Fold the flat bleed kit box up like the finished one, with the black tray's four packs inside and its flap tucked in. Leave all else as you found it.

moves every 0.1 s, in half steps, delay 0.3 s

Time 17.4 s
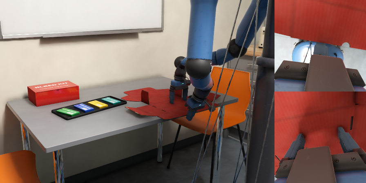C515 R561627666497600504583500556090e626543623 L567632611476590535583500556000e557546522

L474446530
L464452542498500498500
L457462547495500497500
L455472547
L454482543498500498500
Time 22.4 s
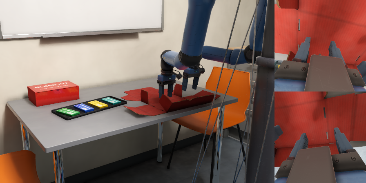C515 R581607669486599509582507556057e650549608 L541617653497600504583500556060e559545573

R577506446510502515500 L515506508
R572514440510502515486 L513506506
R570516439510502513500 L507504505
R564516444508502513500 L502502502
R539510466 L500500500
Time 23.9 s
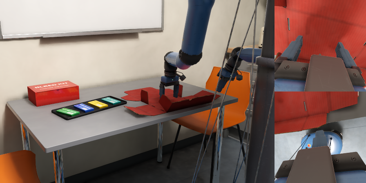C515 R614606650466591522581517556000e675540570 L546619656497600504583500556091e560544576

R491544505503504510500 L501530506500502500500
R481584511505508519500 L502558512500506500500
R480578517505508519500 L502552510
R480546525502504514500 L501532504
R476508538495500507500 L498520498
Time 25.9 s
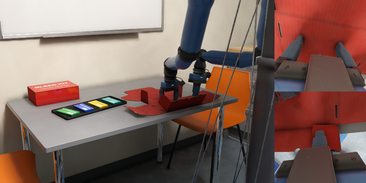C515 R582616647490599490583514553000e652549606 L546628658497600504584500554090e559541582

R497428559507468503508
R505444558506464499515
R508460553508464497500
R508470551508464497524
R506480550505462495500
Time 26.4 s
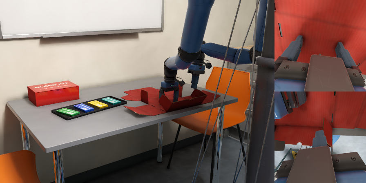C515 R582601658490599493569512572000e647549610 L546628658497600504584500554090e559541582

R501488548505462495528
R495496547506462497500
R491504548504462497511
R487508547502462498500
R487510547502464500509
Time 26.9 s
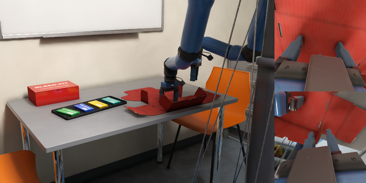C515 R583596671495600496539505592034e641548617 L546628658497600504584500554090e559541582

R487512547502464500500
R485512545502462498510
R485512545504462497500
R485512547504462499510
R485512547502462500500
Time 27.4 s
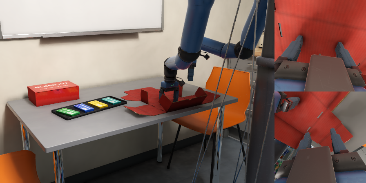C515 R579598683497600497504504600063e634545626 L546628658497600504584500554090e559541582

R485510547502462500509
R485510547502462500500
R487512545502462498510
R487512547504464497500
R486512543504466499500
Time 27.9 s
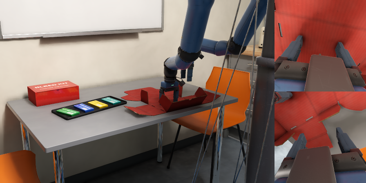C515 R575601695499600498467501595082e627540636 L546628658497600504584500554090e559541582

R490508528502478500500
hold
hold
hold
hold
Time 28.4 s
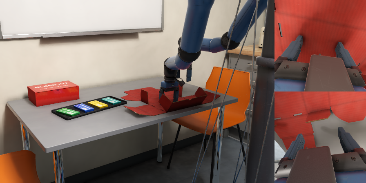C515 R573603703500600500446500584092e623536642 L546628658497600504584500554090e559541582

hold
R497504505
R497504507
R497504505
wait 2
R485520494
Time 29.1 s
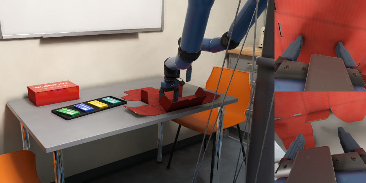C515 R572603703500600500446500584092e623535642 L546628658497600504584500554090e559541582

R470540486
R465548483
R467544485
R482538491
R497532492
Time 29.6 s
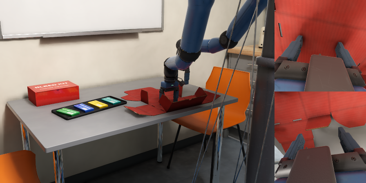C515 R567610700500600500446500584092e619534643 L546628658497600504584500554090e559541582

R508514487
R515496477
R520478471
R523466464
R528466457495500497500
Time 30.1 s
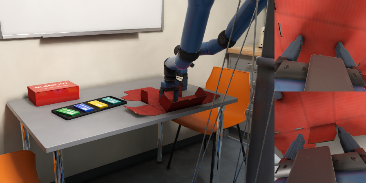C515 R567614696500600501446499584093e620535640 L546628658497600504584500554090e559541582

R535476448489500494500
R540486441480500487500
R541492437471500482500
R542500433466500479500
R544510432466500479500
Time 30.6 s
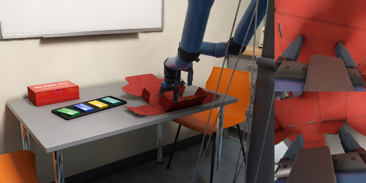C515 R574604685502600497446503584094e628542631 L546628658497600504584500554090e559541582

R541520437471500482500
R538528446480500487500
R523534466500500500500
R509532491516500510500
R495522509520500513500
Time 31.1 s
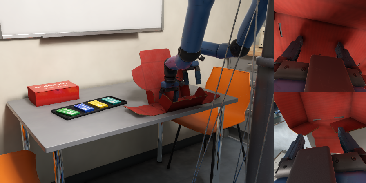C515 R584603669514596478448526581091e632544626 L546628658497600504584500554090e559541582

R489516520518500509500
R486516524516500510500
R484516525514500510491
R486518516507500505500
R489522508502500502480
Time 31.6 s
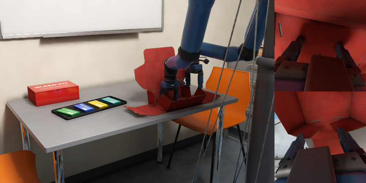C515 R583606670503600496446505584091e639547619 L546628658497600505584500554090e559541582

R490524502
R491522497496498499482
R491522497
R490520498495500497490
R489522496
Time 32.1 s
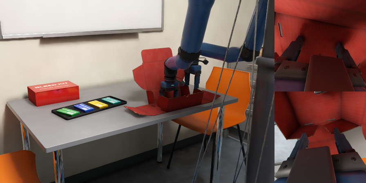C515 R580607672499600501446499584059e639547618 L546628658497600504584500554090e559541582

R490520498496500499491 L497514496500500500491
R491524497 L493476491502500502500
R490522498 L487432482507500503481
R493520497 L483402480509500505500
L478400477509500505485
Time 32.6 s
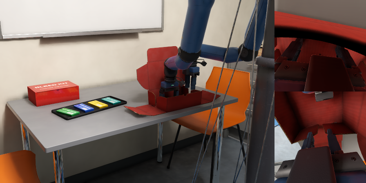C515 R578609671500600500447500584037e638547618 L546626657497600505584500554091e559542579

L461414470509500505500
L441432458507500507492
L426458451507500507500
L415478446507500505492
L410488443507500505500
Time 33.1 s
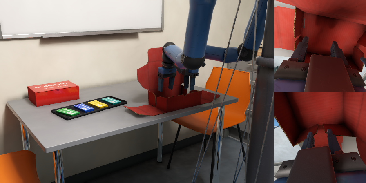C515 R577609670500600499446500584037e637547619 L537602648492599514584500554054e560547563

L410490443507500507493
L410490443507498507500
L411490445507498505494
L411502445507500505500
L413516447507500505500
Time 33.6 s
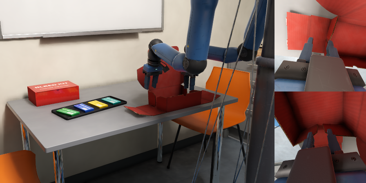C515 R577609670500600499446500584037e637547619 L513597632487597521584500554039e560549551

L421540449
L430560454501500504500
L439574459
L450578465500500502497
L471550480
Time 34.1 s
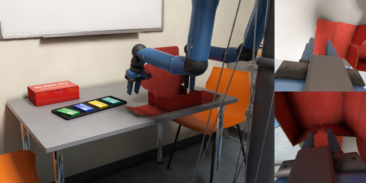C515 R577609670500600499446500584037e637547619 L491604617484595526584499554033e560549549

L489516496
hold
L501502504
hold
hold
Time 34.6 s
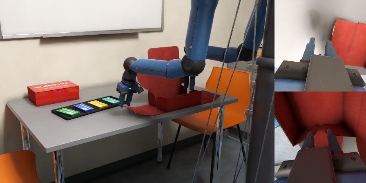C515 R577609670500600499446500584037e637547619 L484615612483595527584500554030e558549549

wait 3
L499502504
hold
L499502504
hold
hold
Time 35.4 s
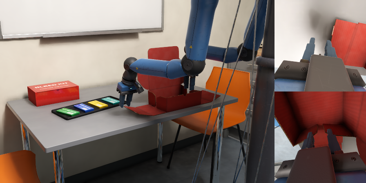C515 R577609670500600499446500584037e637547619 L484615612483595526584500554030e557549549

L501546504
L505582505
L511558506
L516514512500498498500
L518486513503498493500
L521472515508500487500
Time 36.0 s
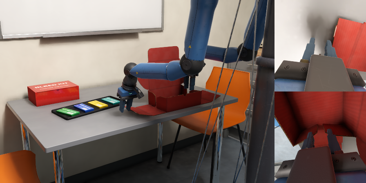C515 R577609670500600499446500584037e637547619 L485626612483595526584500554030e556549551

L530466522515500477500
L539466530518500471500
R504516501 L557470544516502471500
L568480550514502476500
L550514535510500486500
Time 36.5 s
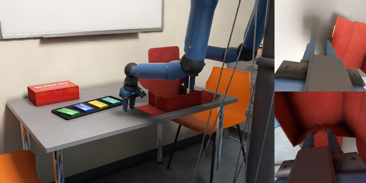C515 R576609670500600500446500584038e637547619 L491619616495594534583485554029e556549550

L521546515
L511552504500500498500
L512546502
L503510508503500495500
L503482508508500489513
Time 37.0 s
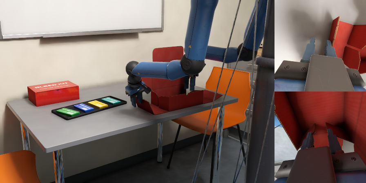C515 R577610670500600499446501584039e637547619 L501620624508590543580469551029e556549551

L507468509511500482500
L512468510513500478531
L512476512514500476500
L510482515516500473520
L515484518518500473500
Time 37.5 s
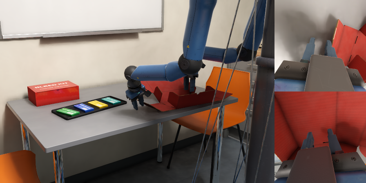C515 R577611670501600499446501584039e637547619 L504619627518586548576457549039e554549552

L521484521516500475500
L528486526513500478500
L535488529511500482500
L539486528
L539482530
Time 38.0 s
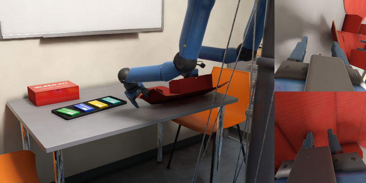C515 R577611670501600499446501584039e637547619 L508614632537571560563433540066e549548554

L541480530497500507500
L541480528492500513495
L542484526489500518500
L540490526489500520491
L538500521489500518500
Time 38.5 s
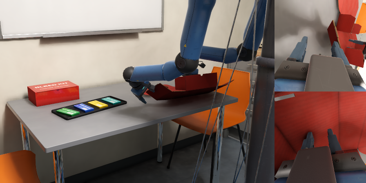C515 R577611670501600499446501584039e637547619 L519610640538569561561431539066e555548553

L531510516491500518496
L520516511489500520500
L509518505485500523500
L502520502484500527500
L500522500482500529497
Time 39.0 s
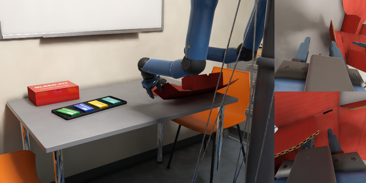C515 R577611670501600499446501584039e637547619 L528610646525581553572448546053e560549551

L500524500482500527500
L500524500482500527500
L501524496480500525500
L503524491479502523497
L502524488477502522500
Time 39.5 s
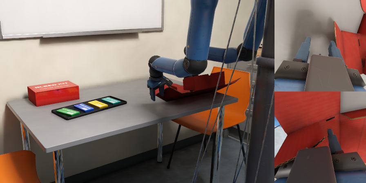C515 R577611670500600499446501584039e637547619 L529616647503592538582476553050e561549553

L502522486475500522489
L494516487475500522500
L488508490477500520490
L489502492486498512500
L491498493497500507489
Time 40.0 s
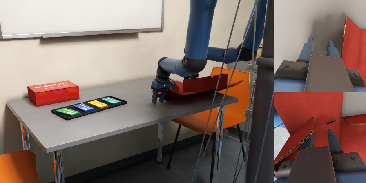C515 R577611670500600499446501584039e637547619 L529622644482597517584506554036e561548559

L491498493
L493498493502500502486
L493496495504500501500
L493496497
L496498499
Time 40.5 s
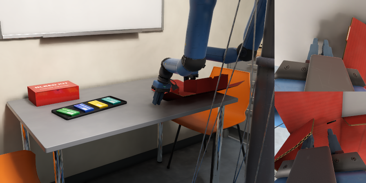C515 R577611670501600499446501584039e637547619 L526623642473596510583518553008e561548560

hold
hold
hold
hold
hold
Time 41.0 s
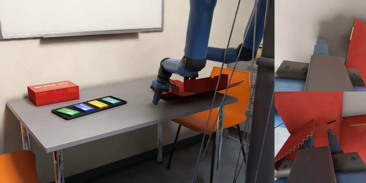C515 R577611670501600499446501584039e637547619 L525622641473596511583517553000e561548559

R502498498 L502498498
L501498496
R502498498
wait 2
R536500525 L480488487500500500510
R570498550 L460476474
R583498556500502500500 L453472469
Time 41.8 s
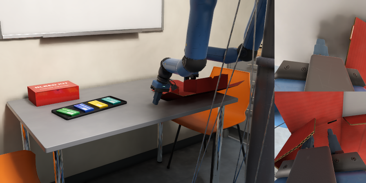C515 R577611670500600499446501584039e638547619 L525622641473596511583517553000e561548559

R583496556502502500500 L453476469502500500513
R583498556502502500500 L452484467504500499500
R581500556502502500500 L450490463504500497504
R568512546502502500500 L450496461505500495500
R550528535 L452498463507498495503
